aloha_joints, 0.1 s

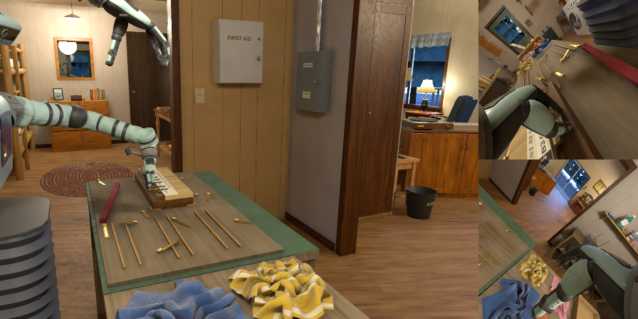R joints 28 133 3 92 155 -91 39, 380 -412 521, 0 0 -100, 100 0 0, 81, tips 13 -10 103, 18 89 104, 3 90 105. L joints 64 62 -72 72 147 -76 -58, 508 270 59, -6 0 -100, -2 100 0, 10, tips 12 -24 105, 13 -56 106, 6 -37 58. Torso joints 286. Base. Camera 258 -1178 506, 39 89 -23, 92 -40 1
[1.126, 1.078, -1.261, 1.253, 2.574, -1.320, -1.020, 0.12, 0.012, -0.024, 0.105, 0.013, -0.056, 0.106, 0.006, -0.037, 0.058, 0.485, 2.313, 0.054, 1.612, 2.700, -1.588, 0.683, 1.00, 0.013, -0.010, 0.103, 0.018, 0.089, 0.104, 0.003, 0.090, 0.105, 0.286, 0.000, 0.000, 0.000]

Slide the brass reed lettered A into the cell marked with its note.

[1.108, 1.110, -1.254, 1.287, 2.575, -1.315, -1.025, 0.17, 0.012, -0.021, 0.105, 0.013, -0.059, 0.106, 0.006, -0.036, 0.061, 0.484, 2.313, 0.055, 1.612, 2.700, -1.587, 0.683, 1.00, 0.013, -0.010, 0.103, 0.018, 0.089, 0.104, 0.003, 0.090, 0.105, 0.286, 0.000, 0.000, 0.000]
